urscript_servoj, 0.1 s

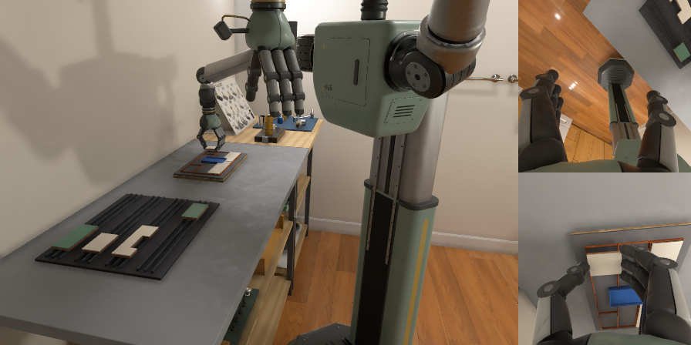R joints 95 94 -119 60 -70 12 -84, 249 -775 53, -3 3 -100, -78 63 4, 46, tips 0 -31 145, 23 31 146, 0 32 147, -23 30 146. L joints 156 33 -129 115 -72 48 -110, 443 200 423, 0 0 -100, 0 -100 0, 126, tips 0 76 145, 23 -74 147, 0 -74 147, -23 -74 147. Torso joints 819. Base. Camera 742 821 537, -39 -85 -35, -91 41 0
servoj([1.6502, 1.6477, -2.0765, 1.0419, -1.2297, 0.2102, -1.4609]) # right
rq_move(163) # right
set_thumb([0.000, -0.031, 0.145]) # right
set_index([0.023, 0.031, 0.146]) # right
set_middle([0.000, 0.032, 0.147]) # right
set_ring([-0.023, 0.030, 0.146]) # right
servoj([2.7159, 0.5740, -2.2577, 1.9985, -1.2534, 0.8425, -1.9134]) # left
rq_move(0) # left
set_thumb([0.000, 0.076, 0.145]) # left
set_index([0.023, -0.074, 0.147]) # left
set_middle([0.000, -0.074, 0.147]) # left
set_ring([-0.023, -0.074, 0.147]) # left
set_torso([0.819])
set_base([0.000, 0.000, 0.0000])

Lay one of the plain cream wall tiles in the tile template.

servoj([1.6455, 1.6381, -2.0827, 1.0363, -1.2240, 0.2104, -1.4464]) # right
rq_move(193) # right
set_thumb([0.000, -0.023, 0.143]) # right
set_index([0.023, 0.027, 0.146]) # right
set_middle([0.000, 0.027, 0.146]) # right
set_ring([-0.023, 0.026, 0.145]) # right
set_base([0.000, 0.000, -0.0001])
